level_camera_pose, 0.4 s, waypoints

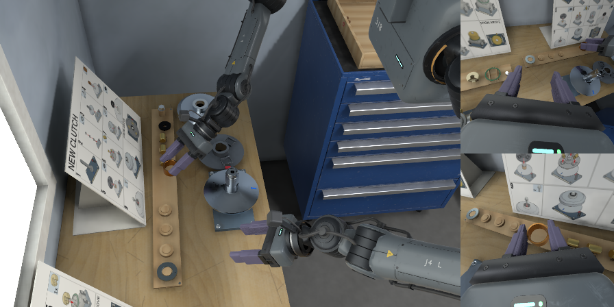R -136 983 819, -69 56 -45, -55 0 84, 42. L 53 859 504, -78 57 26, 32 0 95, 60. Base. Camera 1073, 2 75 66, 100 -3 0
R466746455431556455445500584042 L513715376422557526532500595060 B500500500

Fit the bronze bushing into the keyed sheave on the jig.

R501727444436556447436500577036
